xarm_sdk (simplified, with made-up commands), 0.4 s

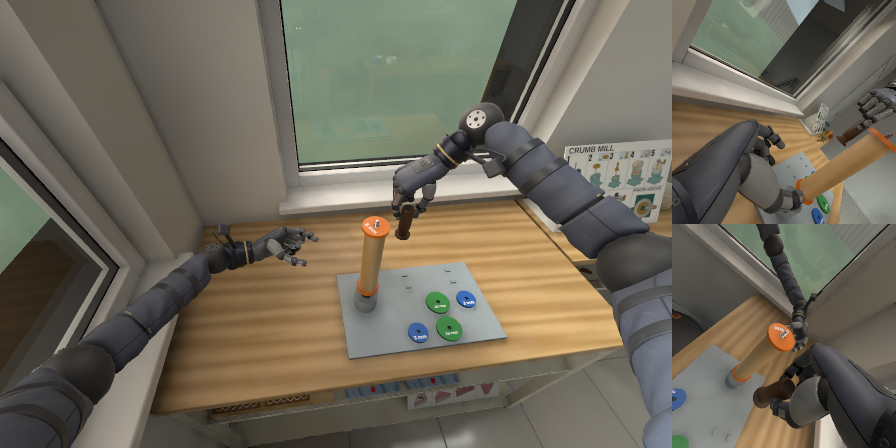R 577 -182 312, 0 1 -100, -8 100 1, 12, tips 15 27 124, 15 64 125, 7 45 62, -10 42 56, -22 42 51. L 585 48 191, -34 -93 -17, -94 34 -1, 43, tips 15 -7 124, 15 -86 125, 6 -44 74, -10 -40 66, -21 -39 60. Base. Camera 132 -4 727, 71 -3 -70, -5 -100 0
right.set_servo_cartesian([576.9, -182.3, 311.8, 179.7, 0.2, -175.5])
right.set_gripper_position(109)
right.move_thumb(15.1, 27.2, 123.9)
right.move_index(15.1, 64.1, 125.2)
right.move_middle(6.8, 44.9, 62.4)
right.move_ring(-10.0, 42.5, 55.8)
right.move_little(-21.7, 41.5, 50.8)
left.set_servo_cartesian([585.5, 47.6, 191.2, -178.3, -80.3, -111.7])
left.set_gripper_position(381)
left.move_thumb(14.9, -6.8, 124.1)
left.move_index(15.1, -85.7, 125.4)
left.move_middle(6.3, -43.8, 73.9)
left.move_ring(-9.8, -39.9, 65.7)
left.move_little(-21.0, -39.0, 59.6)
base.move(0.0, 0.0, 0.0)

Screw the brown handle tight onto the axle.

right.set_servo_cartesian([555.2, -162.8, 394.1, 180.0, 0.0, -157.8])
right.set_gripper_position(0)
right.move_thumb(17.0, 46.8, 118.0)
right.move_index(18.1, 46.0, 118.9)
right.move_ring(-10.3, 41.9, 56.0)
right.move_little(-21.2, 41.3, 51.3)
left.set_servo_cartesian([585.3, 47.7, 191.4, -178.3, -80.3, -111.7])
left.set_gripper_position(380)
left.move_thumb(14.8, -6.6, 124.1)
left.move_index(15.2, -85.6, 125.4)
left.move_middle(6.3, -43.9, 73.2)
left.move_ring(-9.9, -39.9, 65.5)
left.move_little(-20.7, -38.9, 59.7)
base.move(-0.2, 0.0, 0.0)
